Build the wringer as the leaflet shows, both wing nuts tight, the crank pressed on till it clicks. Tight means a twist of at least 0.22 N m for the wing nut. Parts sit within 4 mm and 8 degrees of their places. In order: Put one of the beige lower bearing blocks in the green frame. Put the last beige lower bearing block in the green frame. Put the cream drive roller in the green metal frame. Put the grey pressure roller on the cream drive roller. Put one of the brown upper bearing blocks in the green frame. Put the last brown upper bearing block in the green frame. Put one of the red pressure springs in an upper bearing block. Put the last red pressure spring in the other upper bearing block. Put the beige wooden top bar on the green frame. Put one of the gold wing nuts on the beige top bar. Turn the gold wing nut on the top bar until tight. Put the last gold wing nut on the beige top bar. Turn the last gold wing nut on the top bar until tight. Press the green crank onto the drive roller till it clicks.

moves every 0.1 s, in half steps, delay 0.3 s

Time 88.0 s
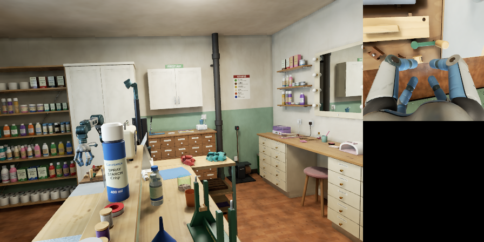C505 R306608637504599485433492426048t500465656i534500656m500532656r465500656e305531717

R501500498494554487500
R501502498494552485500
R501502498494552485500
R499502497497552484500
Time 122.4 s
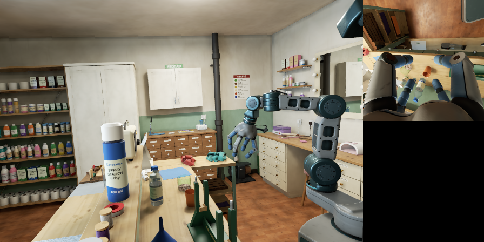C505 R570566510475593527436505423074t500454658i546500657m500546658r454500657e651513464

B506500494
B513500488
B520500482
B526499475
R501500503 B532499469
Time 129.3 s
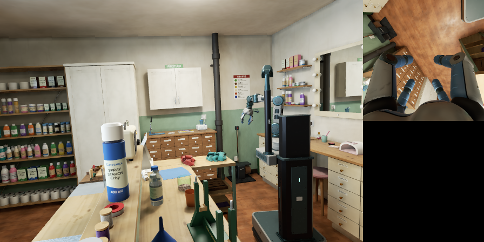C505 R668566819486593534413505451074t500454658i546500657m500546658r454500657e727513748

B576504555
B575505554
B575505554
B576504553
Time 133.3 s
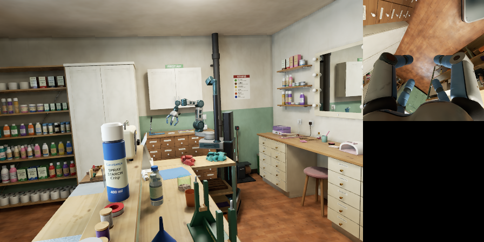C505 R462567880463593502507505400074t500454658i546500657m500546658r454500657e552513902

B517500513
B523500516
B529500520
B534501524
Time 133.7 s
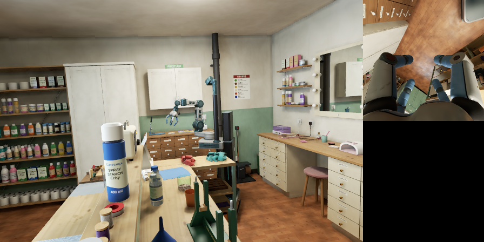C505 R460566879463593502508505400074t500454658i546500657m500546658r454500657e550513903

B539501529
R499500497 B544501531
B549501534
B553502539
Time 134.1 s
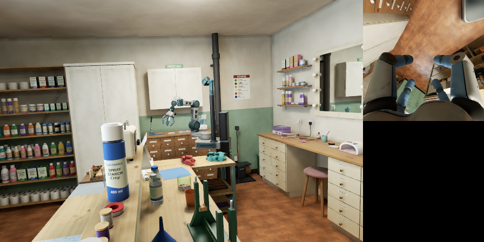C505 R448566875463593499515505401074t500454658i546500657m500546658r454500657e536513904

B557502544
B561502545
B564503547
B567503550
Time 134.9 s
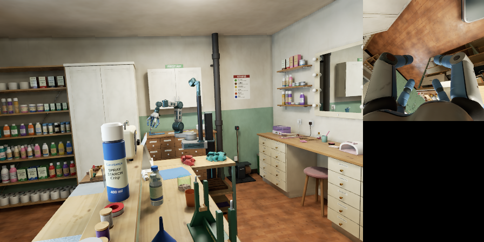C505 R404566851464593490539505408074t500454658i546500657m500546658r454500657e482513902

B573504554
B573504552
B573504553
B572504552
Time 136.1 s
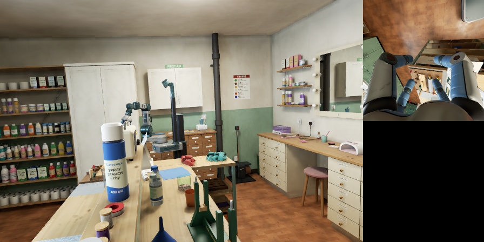C505 R343567780473593475577505436074t500454658i546500657m500546658r454500657e389513861

B543502530
B537502527
B532501522
B527501517
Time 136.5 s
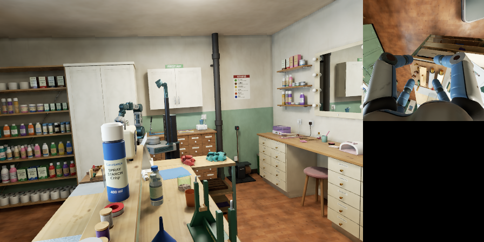C505 R333567759476593472584505446074t500454658i546500657m500546658r454500657e369513844

R499500502 B521501513
B515501509
B509501505
hold
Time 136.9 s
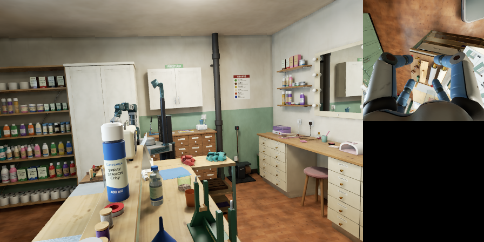C505 R329567744478593470588505452074t500454658i546500657m500546658r454500657e358513833

hold
hold
hold
hold
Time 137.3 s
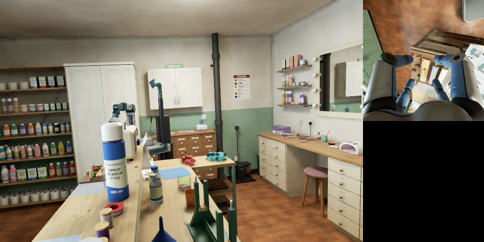C505 R327567741479593470589505454074t500454658i546500657m500546658r454500657e355513829

R504506493501506498500 B500500500
R510514482500512494500
R521526463499524489500
R530536449499534485500
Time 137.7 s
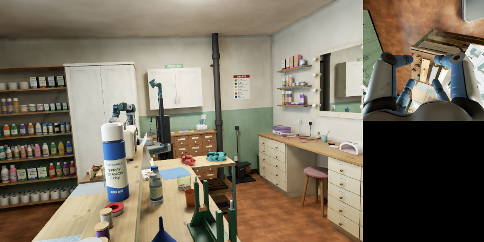C505 R327567741479593469589505454074t500454658i546500657m500546658r454500657e355513829

R539546435500544481500
R542554425501552479500
R546558420501556479500
R546558418500556481500
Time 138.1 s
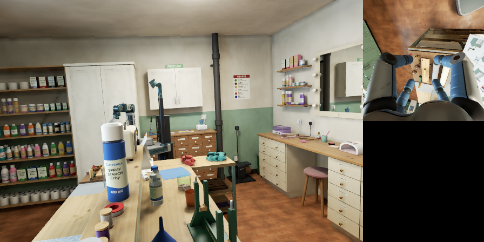C505 R331572734481594473580499440074t500454658i546500657m500546658r454500657e355513822

R546556418500556481500
R546558418502558482500
R546558420501558484500
R546558418503558484500
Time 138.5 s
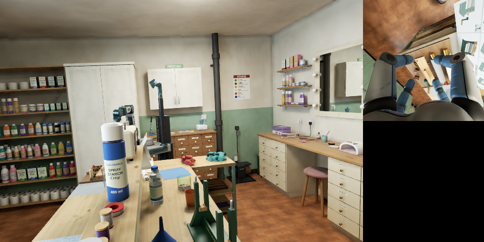C505 R340584718486597481549490414074t500454658i546500657m500546658r454500657e357515801

R546558420503558484500
R544558418504558487500
R544558420506558489500
R546556420506556489500
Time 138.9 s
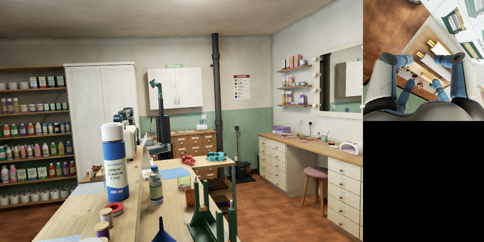C505 R350596701491599489508489401074t500454658i546500657m500546658r454500657e361521779

R541550429505550491500
R532542441504542493500
R522530459502530494500
R513518473501520498500
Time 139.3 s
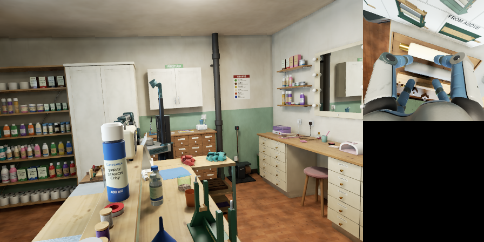C505 R360608684496600497465496406074t500454658i546500657m500546658r454500657e366533758

R504506487
R502502494498502499500
hold
hold
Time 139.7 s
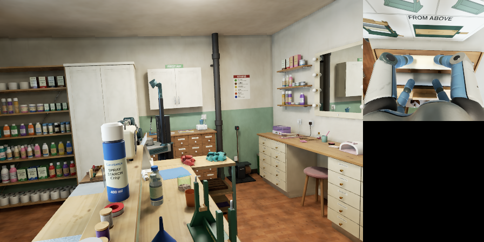C505 R366615675500600501444500417074t500454658i546500657m500546658r454500657e369543747

R500506500
R501514503
R499526504
R499536502
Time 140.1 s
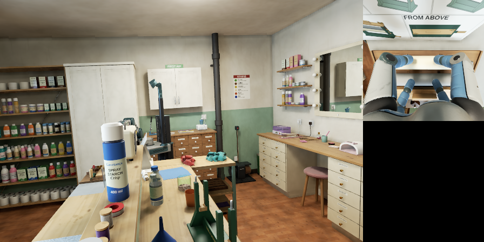C505 R366616674500600500443500418074t500454658i546500657m500546658r454500657e369544746

R502540501
R502538501
R497530501
R497524501
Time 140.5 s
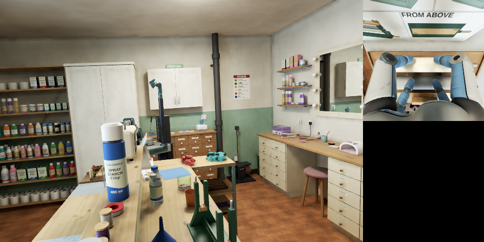C505 R366621675500600500443500418074t500454658i546500657m500546658r454500657e369545746

R500518500e496510501
R500510500e494512500
Re496506501
R500500500
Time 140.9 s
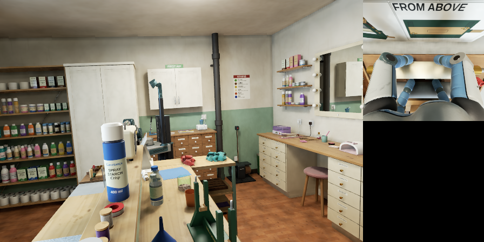C505 R366628675500600500443500418074t500454658i546500657m500546658r454500657e369547745

hold
hold
Rt500505500i495500500m500495500r505500500
hold
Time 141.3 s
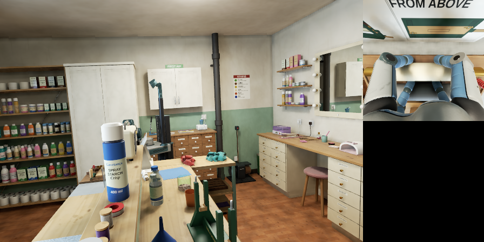C505 R366629675500600500443500418074t500454658i546500657m500546658r454500657e368548745

Rt500506500i495500500m500495500r505500500
Rt500502500i499500500m500498500r501500500
Rt500509497i488500496m500486496r513500496
Rt500516494i476500492m500475491r525500492
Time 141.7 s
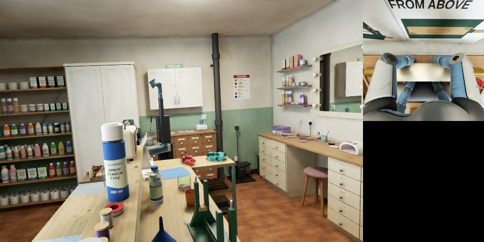C505 R366629675500600500443500418069t500457658i544500657m500544658r456500657e368548745

Rt500521492i469500488m500468487r532500488
Rm500469488
hold
Ri472500489
hold
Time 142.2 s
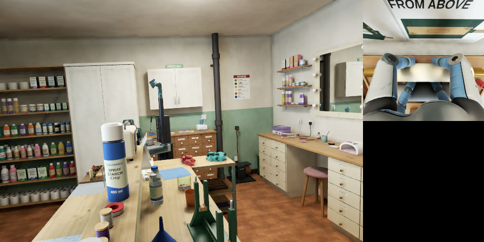C505 R366629675500600500443500418063t500460657i540500657m500541657r459500657e368548745

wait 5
R500496500
R500490500
R499478502
R498462506
R493446515497492501500
R485432527495484503500
R475424544494474504500
R466426558494466506500
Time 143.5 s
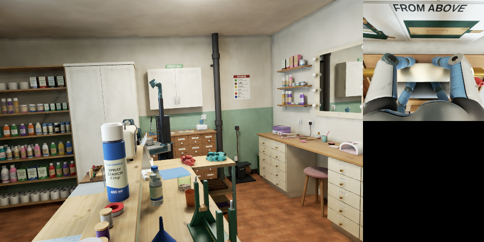C505 R366626675500600500443500418063t500460657i540500657m500541657r459500657e368546746

R462432570493460508500
R458434576492456510500
R456436580494452511500
R454436580494452511500
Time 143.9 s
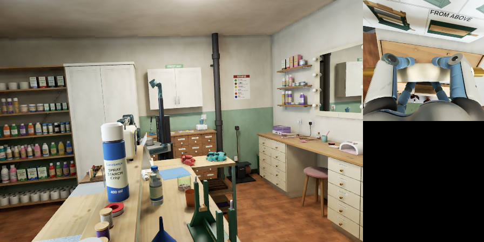C505 R361612683497600495458495409063t500460657i540500657m500541657r459500657e365535757

R455436578496454513500
R457436578495456515500
R457438578497454516500
R454438580497454516500
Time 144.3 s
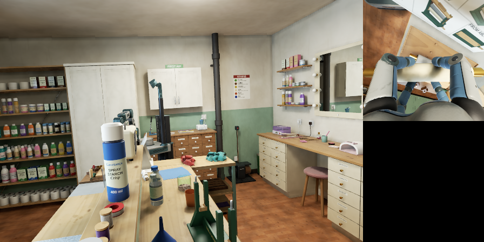C505 R352599699493599487492487401062t500460657i540500657m500541657r459500657e360522778

R455436578497456516500
R455436578499456516500
R457438578498456518500
R458440576498456518500
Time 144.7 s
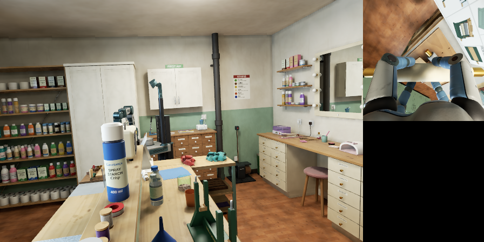C505 R342586715487597480527484405062t500460657i540500657m500541657r459500657e357515799

R463444568498462518500
R469454555501470515500
R479468537503480511500
R485478525502488507500
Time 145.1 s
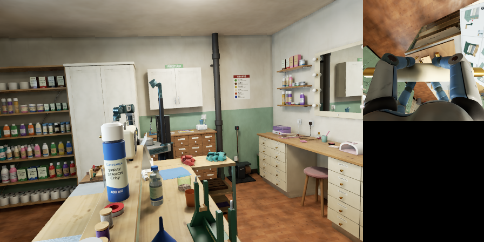C505 R333574732482595472558487420062t500460657i540500657m500541657r459500657e355513820

R492488510501494504500
Rt500518494i471501489m499470488r530501488
R501498498500500500500i471501489m499470488r530501488
Ri471501489m499470488r530501488
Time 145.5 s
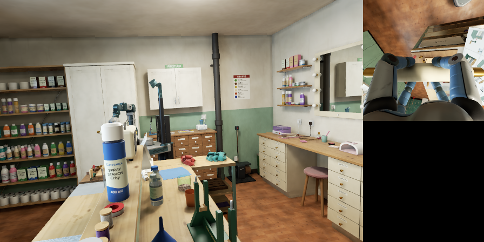C505 R327567741479593469572493431062t500460657i540500657m500541657r459500657e355513829

Ri472501489m499470488r530501488
Ri472501489m499470488r530501488
Ri471501489m499470488r530501488 B498500498
Ri471501489m499470488r530501488 B493500495
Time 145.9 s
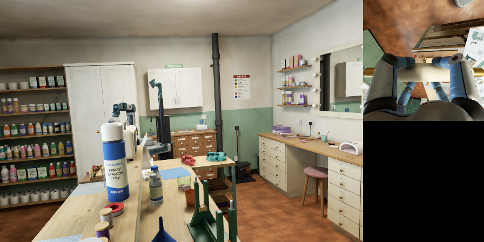C505 R327566741479593469573494432062t500460657i540500657m500541657r459500657e355513829

Ri471501489m499470488r530501488 B487500490
Ri472501489m499470488r530501488 B482500487
Ri472501489m498470488r530501488 B478500484
Ri471501489m498470488r530501488 B473500481
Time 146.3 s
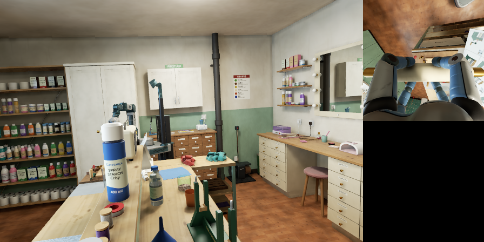C505 R327566742479593470572494431062t500460657i540500657m500541657r459500657e356513830

Ri471501489m498470488r530501488 B468501477
R501496504i471501489m498470488r530501488 B463501473
R501496504i472501489m498470488r530501488 B459501471
Ri472501489m498470488r530501488 B455501469
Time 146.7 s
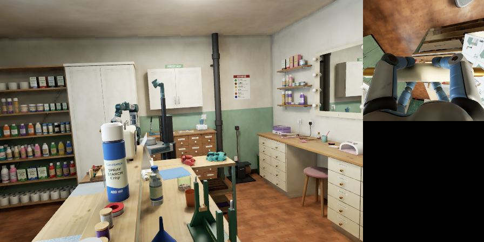C505 R330566751478593471569494428062t500460657i540500657m500541657r459500657e363513838

Ri471501489m498470488r530501487 B451502465
Ri471501489m498470488r530501487 B447502462
Ri471501489m498470488r530501488 B443502461
R502496501i471501489m498470488r530501488 B440502459
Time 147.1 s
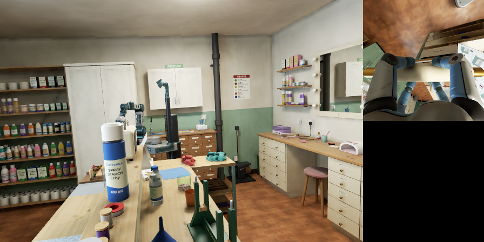C505 R337566768475593473562494422062t500460657i540500657m500541657r459500657e377513852

Ri471501489m498470488r530501488 B438503455
Ri471501489m498470488r530501488 B435503453
Ri471501489m498470488r530501488 B432503452
Ri471501489m498470488r530501488 B430503452
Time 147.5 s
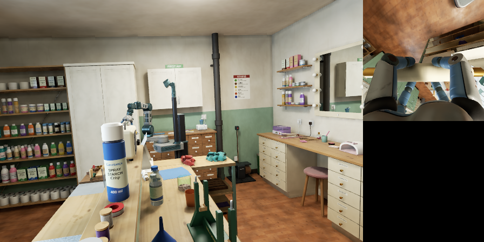C505 R349566790472593476552494415062t500460657i540500657m500541657r459500657e399513868

R502496501i471501489m498470488r530501488 B429503449
Ri471501489m498470488r530501488 B428504448
Ri471501489m498470488r530501488 B427504447
Ri471501489m498470488r530501488 B426504449
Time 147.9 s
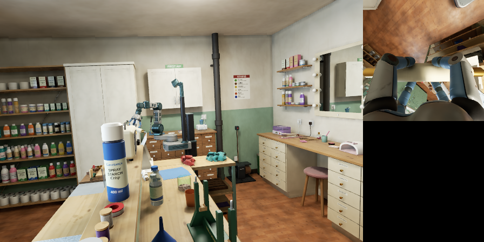C505 R366566814469593480539494408062t500460657i540500657m500541657r459500657e427513884

Ri471501489m498470488r530501488 B425504449
Ri471501489m498470488r530501488 B426504448
Ri471501489m498470488r530501488 B426504448
Ri471501489m498470488r530501488 B427504449
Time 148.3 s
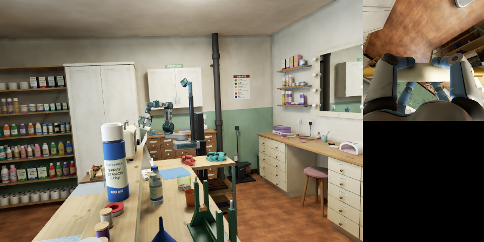C505 R388566838466593485524494403062t500460657i540500657m500541657r459500657e460513897

Ri471501489m498470488r530501488 B428504450
Ri471501489m498470488r530501488 B430504452
Ri471501489m498470488r530501488 B432503453
Ri471501489m498470488r530501488 B434503454
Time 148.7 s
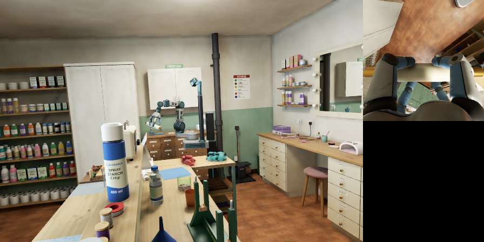C505 R415566858464593491508494401062t500460657i540500657m500541657r459500657e495513905

Ri471501489m498470488r530501488 B437503455
Rt500518495i471501489m498470488r530501488 B439503457
Ri471501489m498470488r530501488 B442503460
Ri471501489m498470488r530501488 B446503462
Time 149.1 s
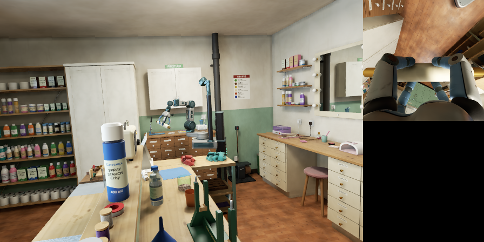C505 R442566871463593497493494400062t500460657i540500657m500541657r459500657e529513906

Ri471501489m498470488r530501488 B450502466
Rt500518494i471501489m498470488r530501488 B454502470
Ri471501489m498470488r530501488 B457502472
Ri471501489m498470488r530501488 B461501475
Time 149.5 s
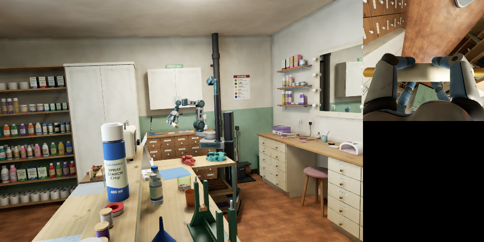C505 R467566881463593502480494402062t500460657i540500657m500541657r459500657e557513904

Ri471501489m498470488r530501488 B466501480
R499498497i471501489m498470488r530501488 B472501482
Ri471501489m498470488r530501488 B476501485
Ri471501489m498470488r530501487 B481500490
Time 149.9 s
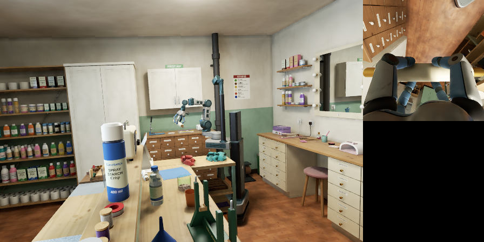C505 R486566885463593505471494405062t500460657i540500657m500541657r459500657e578513899

R501496498i471501489m498470488r530501487 B486500493
Ri471501489m498470488r530501488 B491500495
Ri471501489m498470488r530501488
Ri471501489m498470488r530501488
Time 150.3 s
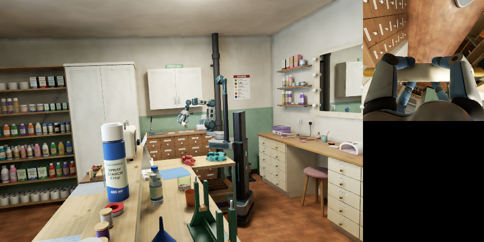C505 R497566886463593507466494406062t500460657i540500657m500541657r459500657e589513896

Ri471501489m498470488r530501487
Ri471501489m498470488r530501487
Ri471501489m498470488r530501487
Ri471501489m498470488r530501488
